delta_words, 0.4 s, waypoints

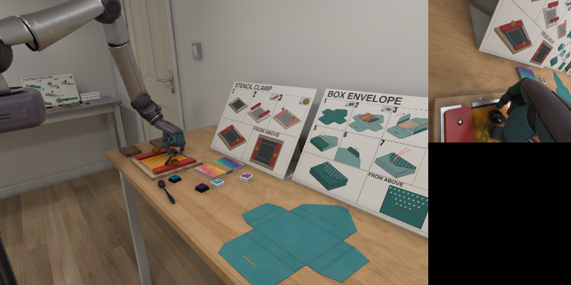R -186 390 1085, -1 99 -13, 99 0 -14, 16, tips 15 25 124, 15 69 125, 6 43 74, -10 41 65, -22 39 60. Base. Camera 419, -2 32 95, 100 8 0

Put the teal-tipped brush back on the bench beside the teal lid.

R tipnear 2 close 4t500504500i500496500m500500500r500499501l500500500 B500500500
